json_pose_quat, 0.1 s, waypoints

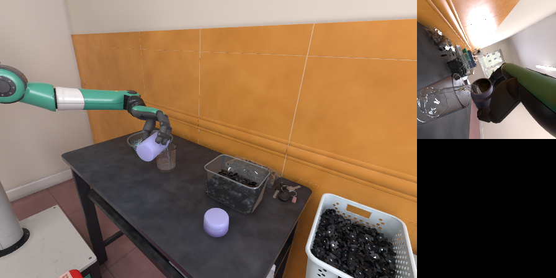R 451 428 136, 58 -52 -63, 81 27 53, 57, tips 23 18 153, 29 95 154, 5 95 155. Camera 980 58 428, -57 72 -40, 77 63 3
{"arm": {"position": [0.451, 0.428, 0.136], "rotation": [0.431, 0.606, 0.668, 0.006], "gripper": 0.057, "thumb": [0.023, 0.018, 0.153], "index": [0.029, 0.095, 0.154], "middle": [0.005, 0.095, 0.155]}}

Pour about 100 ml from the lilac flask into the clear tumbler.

{"arm": {"position": [0.449, 0.429, 0.136], "rotation": [0.449, 0.600, 0.662, -0.004], "gripper": 0.043, "thumb": [0.023, 0.050, 0.146], "index": [0.030, 0.075, 0.151], "middle": [0.006, 0.084, 0.152]}}
